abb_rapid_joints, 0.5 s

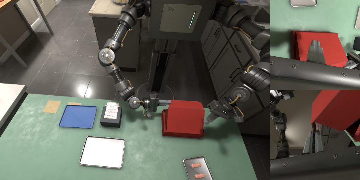R joints 64 28 -104 70 12 53 -38, 552 -28 155, -12 99 -3, 24 0 -97, 3. L joints 89 29 -95 78 -56 2 -46, 674 151 196, 28 -39 -88, -16 -92 36, 0. Torso joints 854. Base. Camera 984 -211 866, -58 -3 -81, -7 100 2
T_ROB_R: MoveAbsJ [63.7,28.3,-104.2,70.1,12.1,53.1,-38.2], vmax, fine, tool0;
T_ROB_R: g_MoveTo 3.0;
T_ROB_L: MoveAbsJ [88.6,28.7,-94.6,77.8,-55.8,2.2,-46.2], vmax, fine, tool0;
T_ROB_L: g_MoveTo 0.0;
Set_torso [853.7];
Set_base [0.0,0.0,0.0];

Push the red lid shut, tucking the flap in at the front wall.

T_ROB_R: MoveAbsJ [66.1,26.3,-114.8,68.0,22.6,48.4,-70.0], vmax, fine, tool0;
T_ROB_R: g_MoveTo 4.9;
T_ROB_L: MoveAbsJ [82.4,16.9,-95.5,55.7,-51.3,19.5,-56.5], vmax, fine, tool0;
Set_base [0.1,0.0,0.0];
